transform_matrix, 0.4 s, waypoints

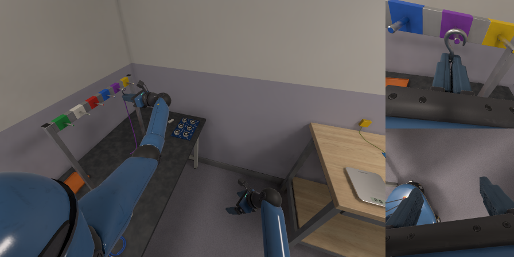R 530 -20 175, 17 48 -86, 94 -34 -1, 94. L 678 638 538, -4 99 -11, 100 4 -1, 7. Base. Head 22 40. Camera 109 32 958, 71 29 -64, 37 -93 0
right matrix: 0.295 0.940 0.169 0.530 0.806 -0.340 0.484 -0.020 0.513 -0.006 -0.859 0.175; gripper: 0.094
left matrix: 0.005 0.999 -0.039 0.678 0.107 0.038 0.994 0.638 0.994 -0.010 -0.106 0.538; gripper: 0.007
base: 0.000 0.000 0.000
head: 0.383 0.699

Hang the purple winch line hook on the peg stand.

right matrix: 0.295 0.940 0.170 0.530 0.807 -0.340 0.484 -0.020 0.512 -0.006 -0.859 0.175
left matrix: 0.006 0.999 -0.037 0.678 0.107 0.037 0.994 0.658 0.994 -0.010 -0.107 0.534; gripper: 0.001
